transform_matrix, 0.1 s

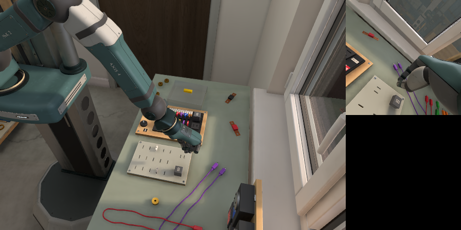R 44 599 802, -2 -2 -100, 2 100 -2, 0, tips 14 40 124, 18 51 125, 6 44 68. Base. Camera 552 660 1533, -66 -15 -73, -22 98 -1
matrix: -1.000 0.022 -0.018 0.044 0.022 1.000 -0.016 0.599 0.017 -0.017 -1.000 0.802; gripper: 0.000; thumb: 0.014 0.040 0.124; index: 0.018 0.051 0.125; middle: 0.006 0.044 0.068
base: 0.000 0.000 0.000

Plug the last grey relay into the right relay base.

matrix: -1.000 0.022 -0.017 0.044 0.022 1.000 -0.016 0.599 0.017 -0.017 -1.000 0.802; thumb: 0.015 0.043 0.123; index: 0.018 0.049 0.124; middle: 0.007 0.044 0.067
base: 0.032 0.000 -0.001
